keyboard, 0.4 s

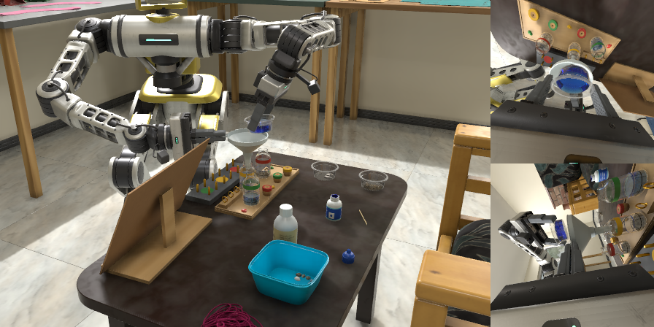R -64 429 1178, 100 -4 -3, 4 100 2, 0. L 30 385 1163, -37 92 15, -37 0 -93, 72. Base. Camera 586, 0 39 92, 100 1 0

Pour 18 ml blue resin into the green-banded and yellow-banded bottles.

R> f15 x1 L> f21 w1 x4
